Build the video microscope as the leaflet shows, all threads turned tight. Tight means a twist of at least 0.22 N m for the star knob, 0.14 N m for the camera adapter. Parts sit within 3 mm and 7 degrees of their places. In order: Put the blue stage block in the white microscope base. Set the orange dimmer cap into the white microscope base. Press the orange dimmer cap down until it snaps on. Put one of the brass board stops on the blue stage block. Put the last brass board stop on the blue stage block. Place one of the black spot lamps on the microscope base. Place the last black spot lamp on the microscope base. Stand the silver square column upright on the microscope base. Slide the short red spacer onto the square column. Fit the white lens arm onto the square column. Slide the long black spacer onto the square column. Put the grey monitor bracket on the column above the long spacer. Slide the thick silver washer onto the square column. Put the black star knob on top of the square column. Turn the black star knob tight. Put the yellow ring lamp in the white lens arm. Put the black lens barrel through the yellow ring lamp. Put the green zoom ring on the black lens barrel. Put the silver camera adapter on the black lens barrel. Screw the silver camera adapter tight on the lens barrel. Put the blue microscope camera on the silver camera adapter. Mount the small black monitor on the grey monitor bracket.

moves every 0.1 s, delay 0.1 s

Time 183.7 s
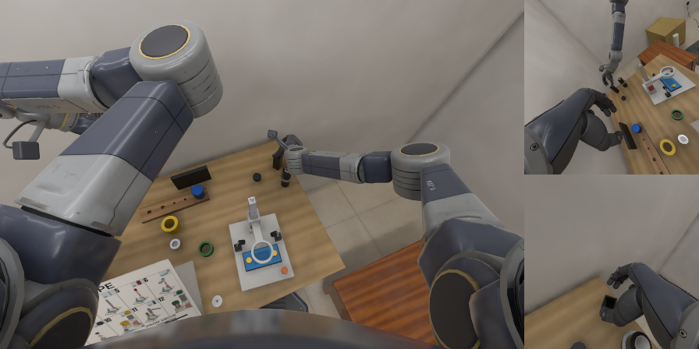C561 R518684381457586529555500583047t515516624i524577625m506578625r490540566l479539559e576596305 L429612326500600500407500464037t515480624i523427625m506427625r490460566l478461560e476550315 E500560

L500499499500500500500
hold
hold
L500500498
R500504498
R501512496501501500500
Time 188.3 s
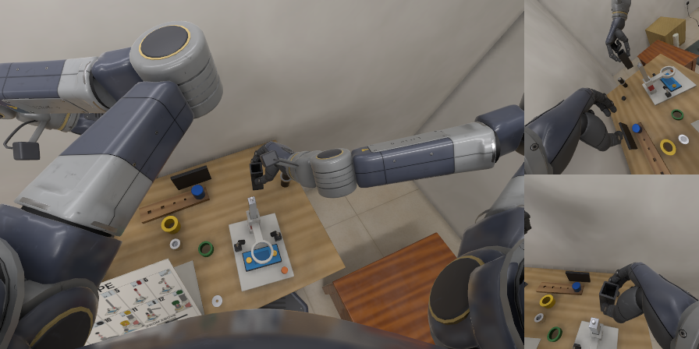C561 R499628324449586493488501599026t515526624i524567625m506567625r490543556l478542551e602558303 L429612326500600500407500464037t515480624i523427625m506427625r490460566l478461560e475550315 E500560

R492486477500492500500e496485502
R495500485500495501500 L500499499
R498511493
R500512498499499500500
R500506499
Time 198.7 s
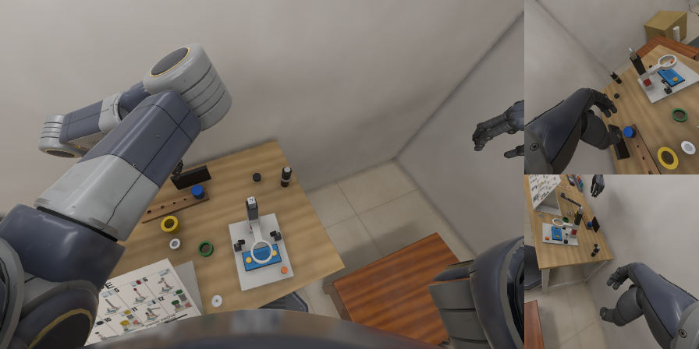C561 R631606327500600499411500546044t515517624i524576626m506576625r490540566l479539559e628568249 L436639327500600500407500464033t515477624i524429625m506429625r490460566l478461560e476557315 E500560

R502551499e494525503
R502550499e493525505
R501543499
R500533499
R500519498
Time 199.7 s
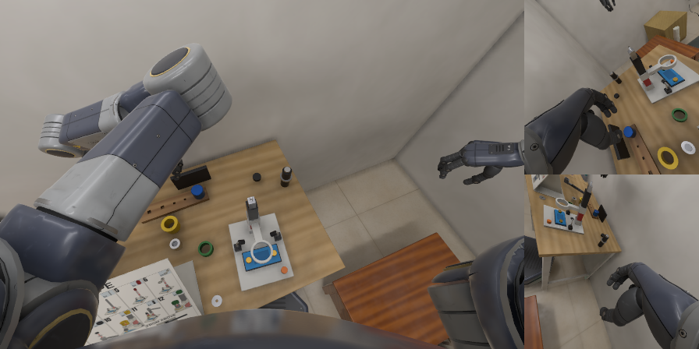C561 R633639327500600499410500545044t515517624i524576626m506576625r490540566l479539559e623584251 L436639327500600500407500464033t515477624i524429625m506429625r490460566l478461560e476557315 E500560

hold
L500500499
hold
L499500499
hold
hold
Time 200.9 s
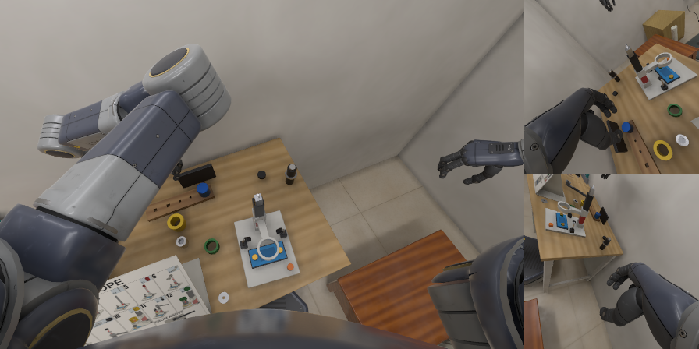C561 R631640326499600499410500544044t515517624i524576626m506576625r490540566l479539559e620584249 L434639326500600499407499464033t515477624i524429625m506429625r490460566l478461560e472557314 E500560

B490524500
hold
hold
hold
hold
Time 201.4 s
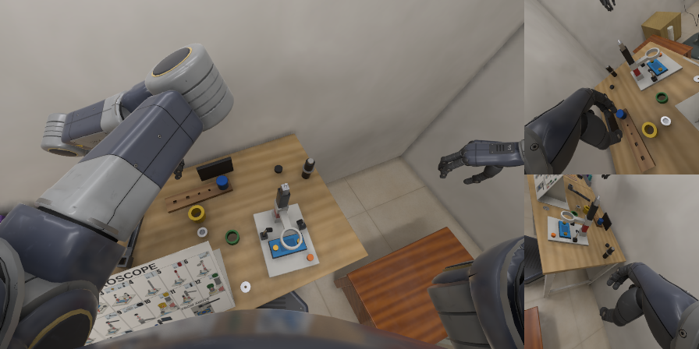C560 R635638327501600500410501544044t515517624i524576626m506576625r490540566l479539559e626584253 L438640328501600500407501464033t515477624i524429625m506429625r490460566l478461560e480557316 E500560

hold
hold
hold
hold
hold
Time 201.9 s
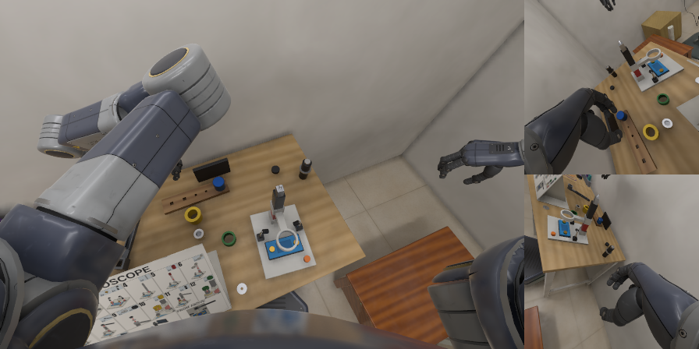C560 R633638327501600500410501544044t515517624i524576626m506576625r490540566l479539559e624584251 L436639327501600500407501464033t515477624i524429625m506429625r490460566l478461560e477557316 E500560

hold
L491510495500502501500
L478521488500504502500
L468531484499506502500
L465535483499508502500e471529505
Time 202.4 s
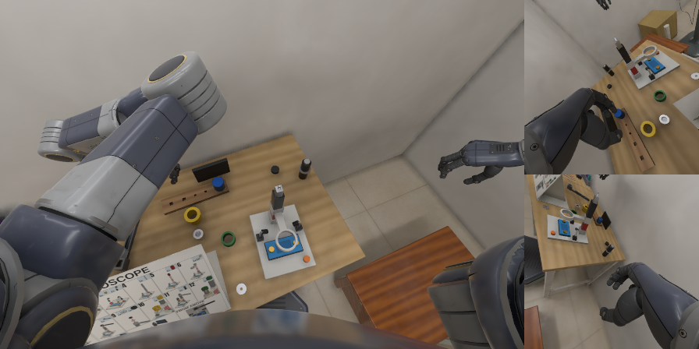C561 R633639326500600500410500544044t515517624i524576626m506576625r490540566l479539559e622584251 L431644325499600499406498467033t515477624i524429625m506429625r490460566l478461560e472561316 E500560

L465537483500508503500e468528503
L466537484500508503500
L467537483499508503500
L467536482499508504500
R499499498 L466536482500507504500
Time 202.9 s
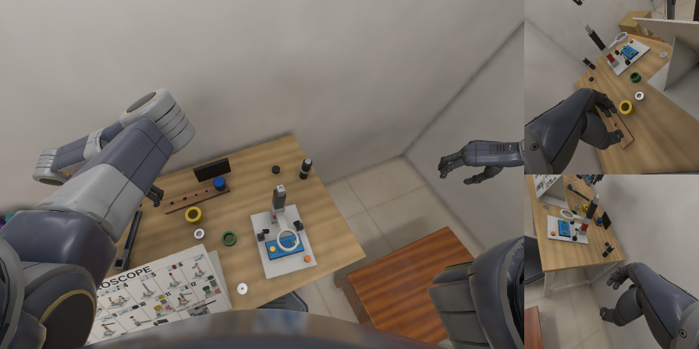C561 R633638327500600500410500544044t515517624i524576626m506576625r490540566l479539559e624584251 L414664316494600498402494482033t515477624i524429625m506429625r490460566l478461560e456578317 E500560

L464537483501507503500e471533486
L464537483500508503500e475541478
L465537483500508504500e477543473
L467538483500508503500e475537472
L470537485501507503500e472528473
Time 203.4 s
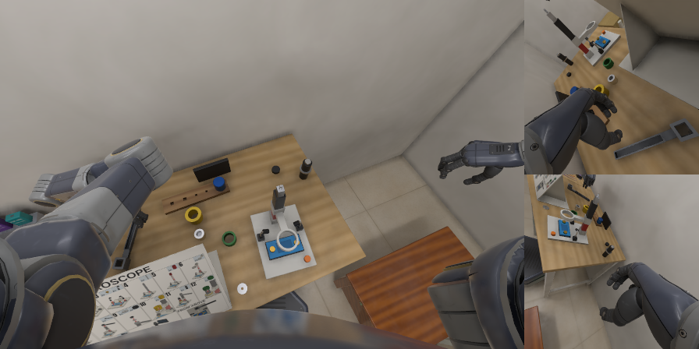C561 R633639326500600500410500544044t515517624i524576626m506576625r490540566l479539559e624584251 L395685307488599499401488496033t515477624i524429625m506429625r490460566l478461560e441599307 E500560

L480533490501504502500
L489527495
L495515499
hold
hold
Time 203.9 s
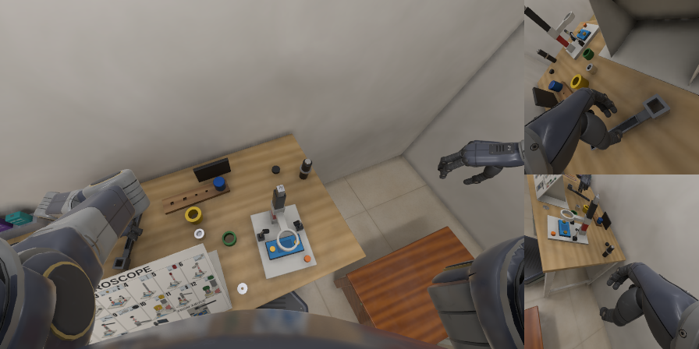C561 R633639327500600500410500544044t515517624i524576626m506576625r490540566l479539559e624584251 L386700303486599500401486503033t515477624i524429625m506429625r490460566l478461560e429608297 E500560

L500499499
hold
hold
hold
L499500498
hold
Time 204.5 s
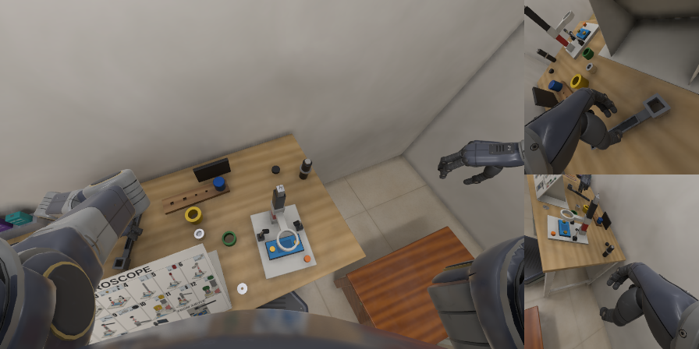C561 R633639327500600500410500544044t515517624i524576626m506576625r490540566l479539559e624584251 L385700303485599500401485503033t515477624i524429625m506429625r490460566l478461560e429608297 E500560

hold
hold
L500499500 B500501500
L501500501 B499502500
L502500502 B498503500
L504500502 B496504500
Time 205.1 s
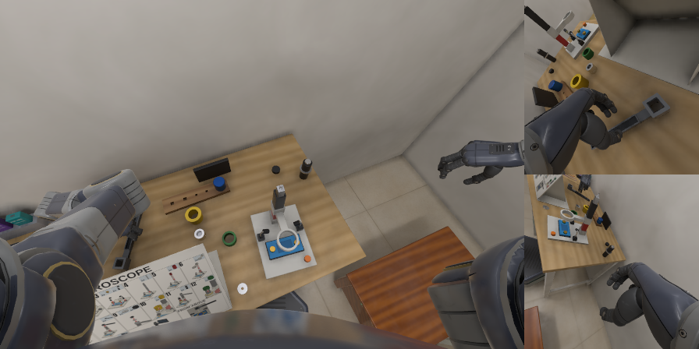C561 R633639327500600500410500544044t515517624i524576626m506576625r490540566l479539559e623584251 L385700303485599500401485503033t515477624i524429625m506429625r490460566l478461560e429608297 E500560

L505500502 B495505500
L506500503 B495507500
L507500505 B494508501
L508500507 B493509501
L508500507 B492510500
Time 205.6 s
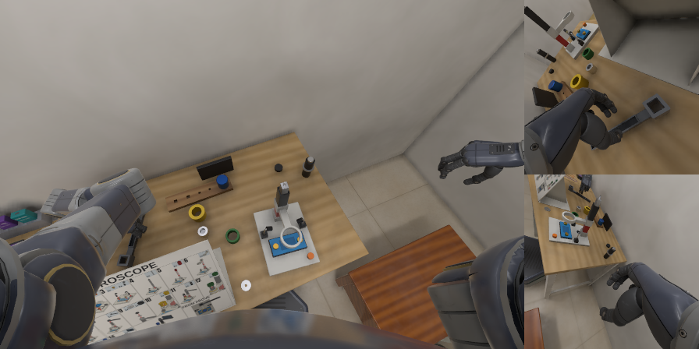C561 R633639326500600500410500544044t515517624i524576626m506576625r490540566l479539559e623584251 L388700305485599500401485503033t515477624i524429625m506429625r490460566l478461560e432608298 E500560

L509500507 B492511500
L511500508 B491511500
L512500508 B491511500
L512500509 B490512500
L512499509 B490513500
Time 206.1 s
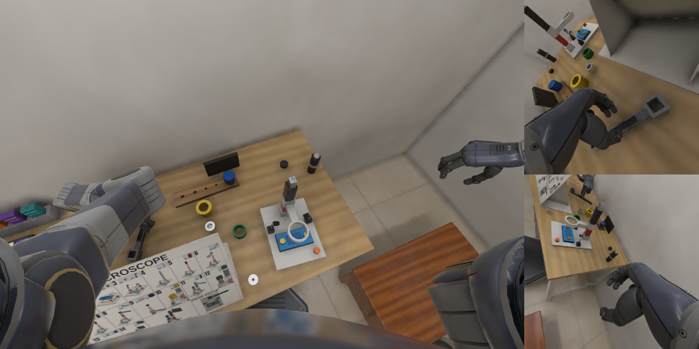C561 R633639326500600500410500544044t515517624i524576626m506576625r490540566l479539559e624584251 L395700310485599500401485503033t515477624i524429625m506429625r490460566l478461560e438608300 E500560

L512499509e509497505 B490513500
L511500509e509496505 B490513500
L511500509 B490513501
L511500509 B491512501
L511500509 B491511500
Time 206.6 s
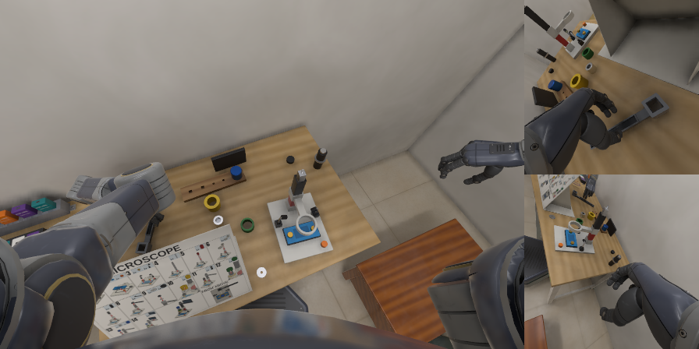C561 R633638326500600500410500544044t515517624i524576626m506576625r490540566l479539559e624584251 L401700316485599500401485503033t515477624i524429625m506429625r490460566l478461560e443607301 E500560

L511499508 B492511500
L510499507 B492510500
L508500506 B493509500
L507500506 B493508500
L507499505 B494507500
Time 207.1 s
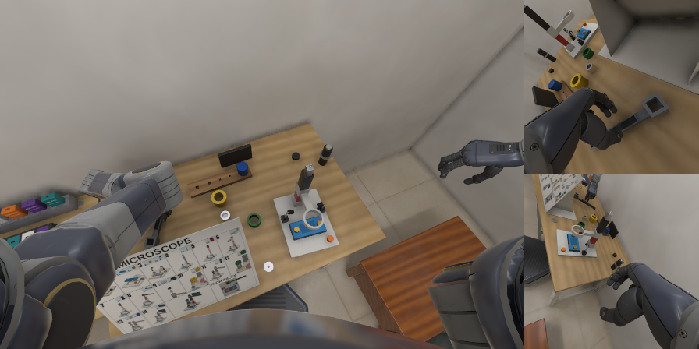C561 R633638327500600500410500544044t515517624i524576626m506576625r490540566l479539559e624584251 L407700321485599500401485503033t515477624i524429625m506429625r490460566l478461560e448606302 E500560

L506500504 B495506500
L504500502 B497505500
L502500501 B498503500
L501500501 B499502500
hold
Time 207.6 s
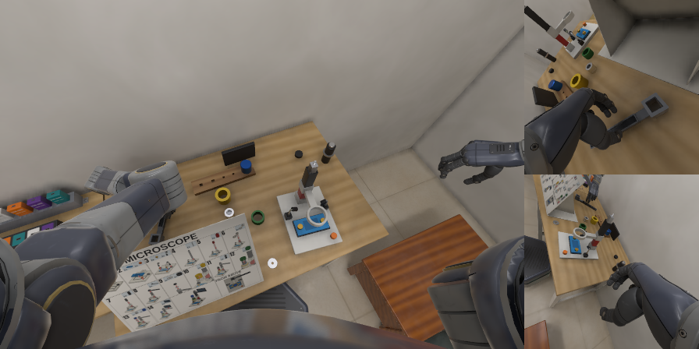C561 R633638327500600500410500544044t515517624i524576626m506576625r490540566l479539559e624584251 L410700323485599500401485502033t515477624i524429625m506429625r490460566l478461560e450606302 E500560

L500499499
hold
hold
L498506498
L497512498
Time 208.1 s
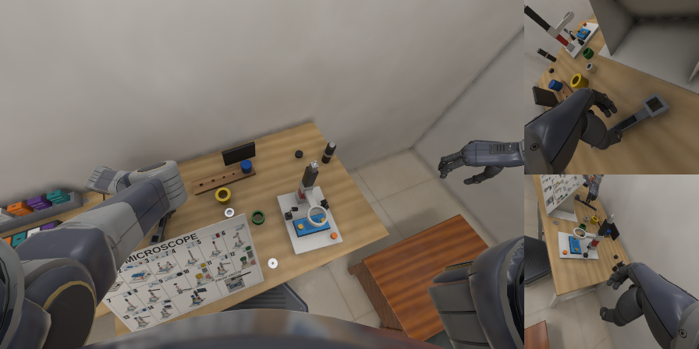C561 R633638326500600500410500544044t515517624i524576626m506576625r490540566l479539559e624584251 L410700323485599500401485503033t515477624i524429625m506429625r490460566l478461560e449606302 E500560

L496517498
L496519499t500496500i500504500m500504500
L497517499t500495500
L497512499t500495500i500504500m500504500
L498506499t500495500i500504500m500504500
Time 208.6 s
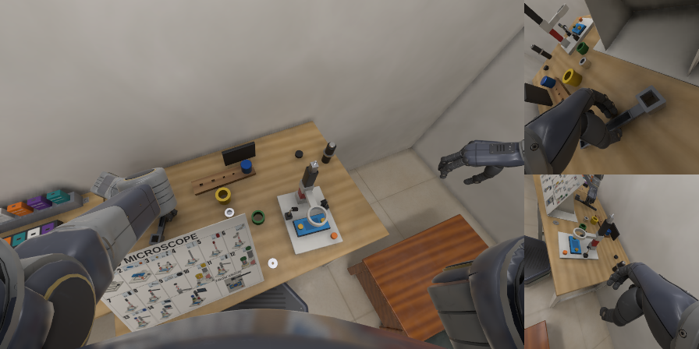C561 R633638326500600500410500544044t515517624i524576626m506576625r490540566l479539559e624584251 L409709323485599500401485503027t515474624i524432625m506432625r490460566l478461560e443609299 E500560

L499502499t500498500i500501500m500501500
Lt501490497i499505499m500505498r500500499l501500498
Lt502480493i498509497m500509496r500500497
Lt503474490i498512496m500512495l501500497
Lr500500497
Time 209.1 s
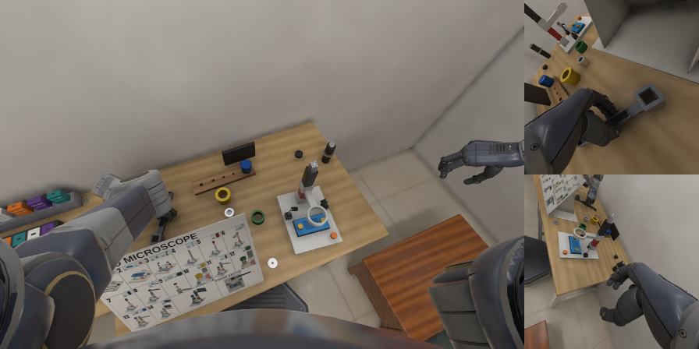C561 R633639327500600500410500544044t515517624i524576626m506576625r490540566l479539559e623584251 L408710323485599500401485503017t515468623i523436625m506436624r490460565l479461558e441609299 E500560

Li499512497m499512496r500500497l501500497
Lr500500497
Lm499512495r500500497l500500498
Lr500499497l500500498
L499499498
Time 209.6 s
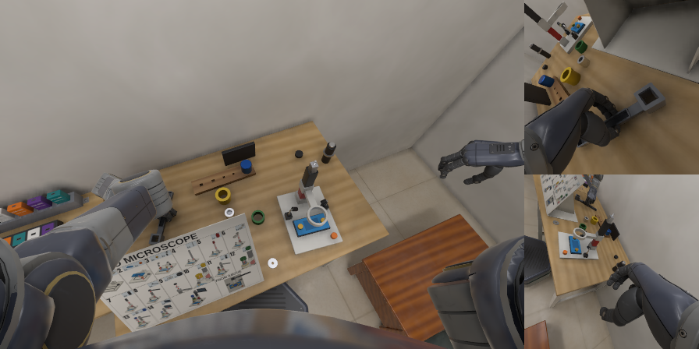C561 R633638327500600500410500544044t515517624i524576626m506576625r490540566l479539559e623584251 L408710323485599500401485503015t515468624i524437625m506437625r490460560l479461554e441609299 E500560

L499488498r500499498l500499498
L501476500
L507469503e525489511
L514468505t501476491r499499499l500499499e528487511
L519473506e527489508
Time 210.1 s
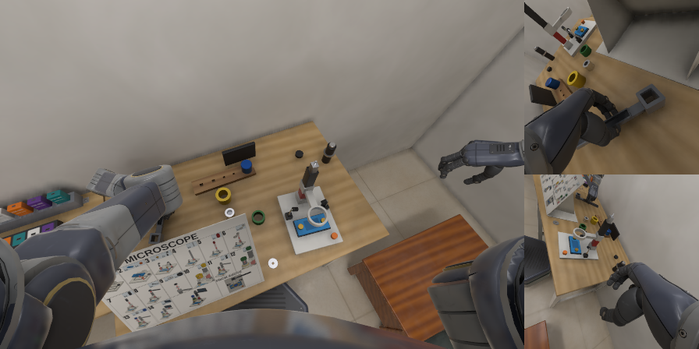C561 R633638326500600500410500544044t515517624i524576626m506576625r490540566l479539559e624584251 L410702323485599501401485503015t516467623i524437625m506437624r490459557l479460552e449607301 E500560

L519480506
L511489504r500499499l500499499
L503496500
hold
hold
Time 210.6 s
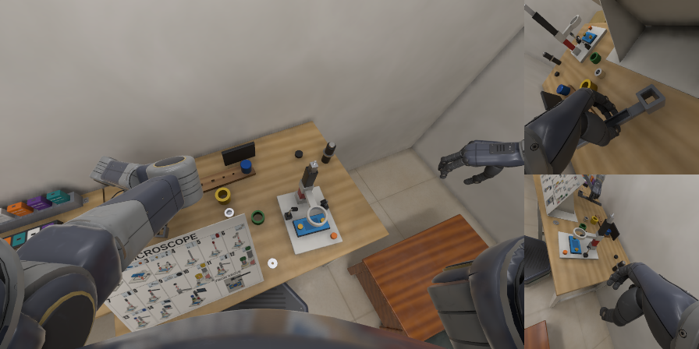C561 R633639326500600500410500544044t515517624i524576626m506576625r490540566l479539559e623584251 L417693326485599501401485502015t516467624i524437625m506437624r490458556l478458551e458603304 E500560

L499500499 B501499500
B506493500
B514481500
B524469501
B530461501
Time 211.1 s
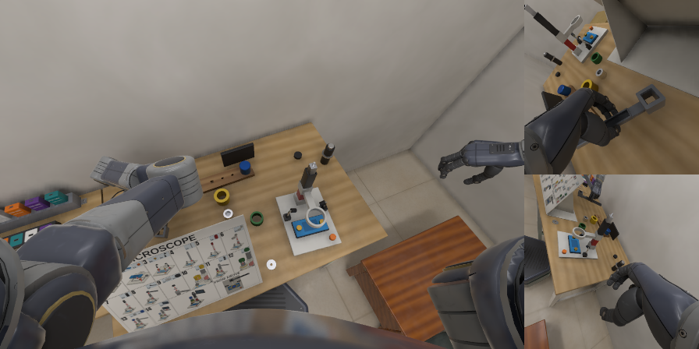C560 R634638327501600500410500544044t515517624i524576626m506576625r490540566l479539559e627584253 L418693327485599501401485502015t516467624i524437625m506437624r490457556l478458551e461603306 E500560

B533458501
B531461500
B524469500
B514481500
hold
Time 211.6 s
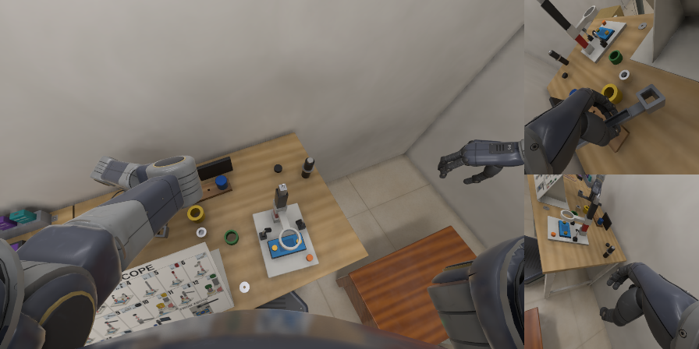C561 R632640326499600499410500544044t515517624i524576626m506576625r490540566l479539559e621583248 L415693325484599500401484503015t516467624i524437625m506437624r490457556l478458551e455603301 E500560

hold
hold
hold
Lt500477491i498513495r500499500
hold
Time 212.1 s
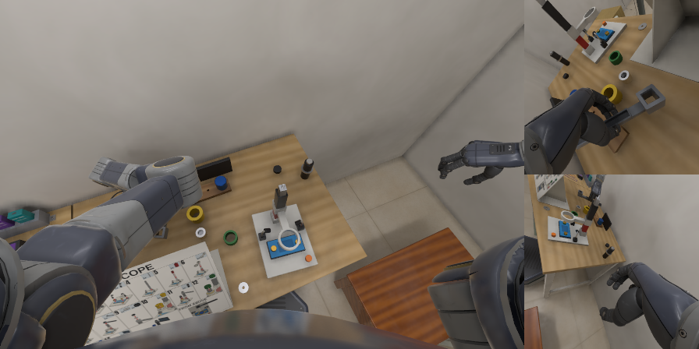C560 R634637327501600500410500544044t515517624i524576626m506576625r490540566l479539559e626584252 L417693326485599501401485502015t516467624i524437625m506437624r490457556l478458551e460604305 E500560

hold
hold
hold
hold
L510489502500503500500
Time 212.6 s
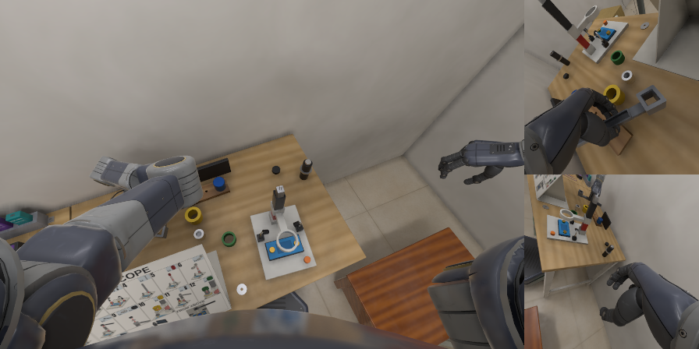C561 R633638326500600500410500544044t515517624i524576626m506576625r490540566l479539559e623584250 L417693326485599500401485503015t515467624i524437625m506437624r490457556l478458551e458603303 E500560

L523478507500507500500
L533470510500510500500
L537466510500511500500e536486499
L539464510500512500500e536483498
L538464509499512500500e533483495
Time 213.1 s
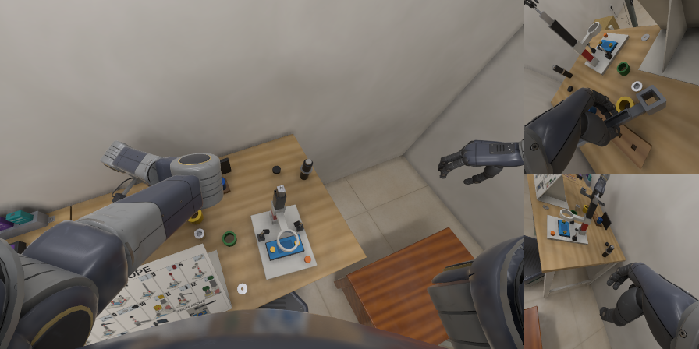C561 R633639326500600500410500544044t515517624i524576626m506576625r490540566l479539559e623584251 L430681330485599503402485516015t515467624i524437625m506437624r490457556l478458551e472599303 E500560

L536464510499512500500e530484494
L536464510500512499500e528483494
L538464510500512499500e526483493
L539465510499512500500e524483492
L540466508499512500500e523484490
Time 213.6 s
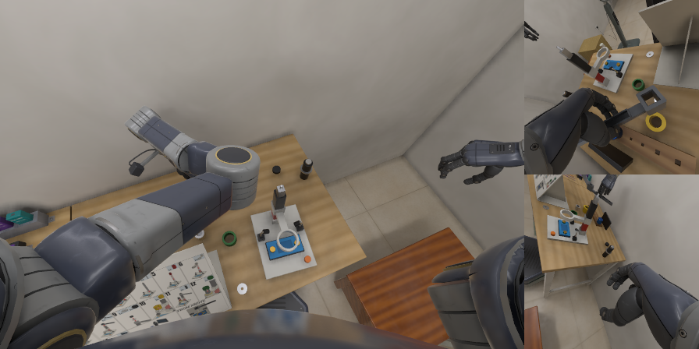C561 R633638326500600500410500544044t515517624i524576626m506576625r490540566l479539559e624584251 L449663335486599506408485535015t515467624i524437625m506437624r490457556l478458551e490590299 E500560

L541467505500513500500e523483489
L543470503500513499500e522484487
L544472501500514499500e520486486
L546474498500514500500t503477491e520485485
R499499499 L547477495499515500500e519486483
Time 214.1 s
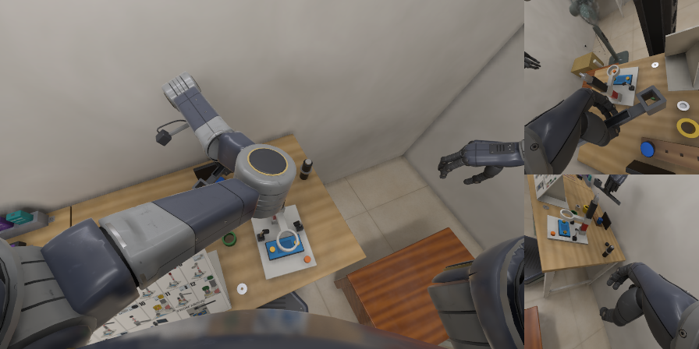C561 R633638326500600500410500544044t515517624i524576626m506576625r490540566l479539559e623584251 L475644339488599509421485559015t514467624i524437625m506437624r490457556l478458551e502582292 E500560

L548480493500515500500e519482483
L549483490500515500500e518478484
L550486487500515499500e516483482
L549488485500516499500e513489482
L548490484500516500500e511492483
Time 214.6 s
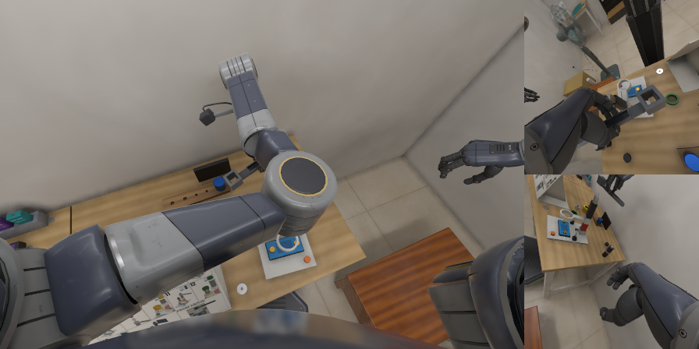C561 R633638326500600500410500544044t515517624i524576626m506576625r490540566l479539559e623584251 L499635336491599512439485577015t515467624i524437625m506437624r490457556l478458551e512572281 E500560

L549490484500515500500e509492484
L548491484500514500500e507492489
L544493485499514499500
L532500488499511499500
L519507493500506500500
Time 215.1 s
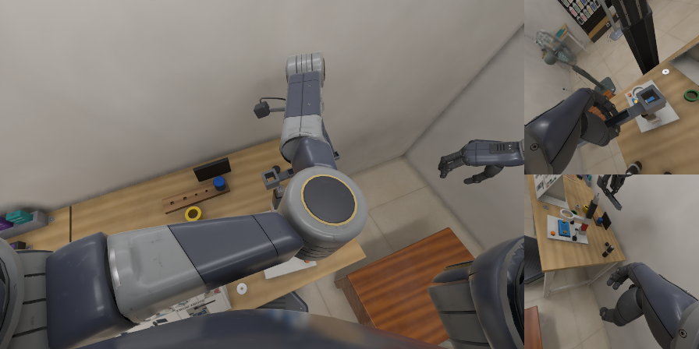C561 R633638327500600500410500544044t515517624i524576626m506576625r490540566l479539559e623584251 L529629328495599513466486593015t515467624i524437625m506437624r490457556l478458551e517568273 E500560

L508514496
L501516498500501499500
L498510499
hold
hold
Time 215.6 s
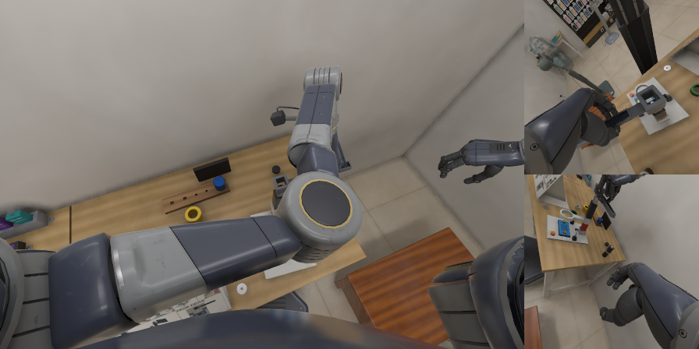C561 R633638327500600500410500544044t515517624i524576626m506576625r490540566l479539559e623584251 L534636326496599513471486595015t515467624i524437625m506437624r490457556l478458551e516571273 E500560

hold
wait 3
L499498499
hold
hold
hold
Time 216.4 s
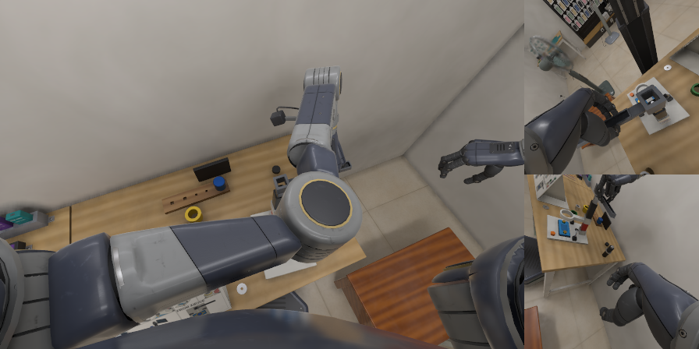C561 R633638327500600500410500544044t515517624i524576626m506576625r490540566l479539559e623584251 L535635326496599513471486595015t515467624i524437625m506437624r490457556l478458551e516571273 E500560

L499496500497500505500
L499494500494500509500t501477491
L498498501494500507500
L498502500497500504500
L499502498
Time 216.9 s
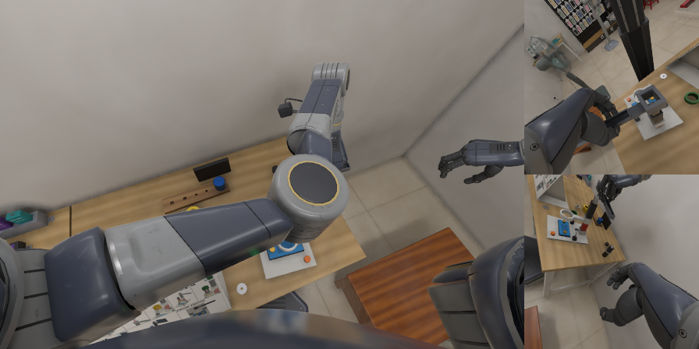C561 R633638327500600500410500544044t515517624i524576626m506576625r490540566l479539559e623584251 L534634327488599507473490596015t515467624i524437625m506437624r490457556l478458551e514570280 E500560

L499500498500500500500
hold
L498499498
L498501498
L499508499500499500500
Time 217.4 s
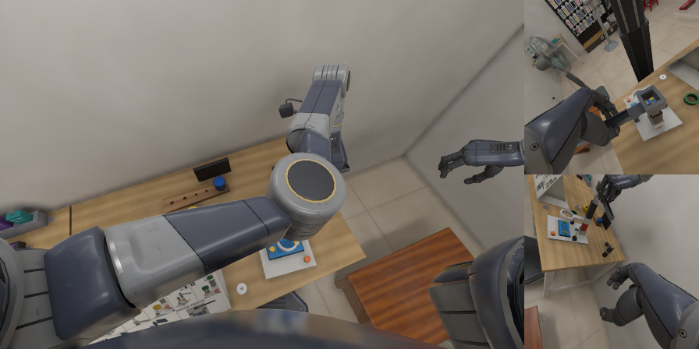C561 R633638327500600500410500544044t515517624i524576626m506576625r490540566l479539559e623584251 L534635327486599506473490596015t515467624i524437625m506437624r490457556l478458551e513571281 E500560

L499515499
L498513498
L499507498
L499503498
L498502498
